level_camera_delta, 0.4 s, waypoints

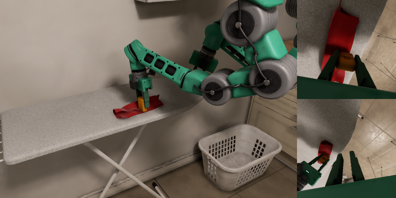R 192 459 997, -34 94 -2, 91 33 -24, 20. L -20 544 964, 12 99 -4, 54 -10 -83, 43. Base. Camera 1453, 0 47 88, 100 0 0

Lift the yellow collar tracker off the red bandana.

R500500500 L499484500500500500490 B500500500
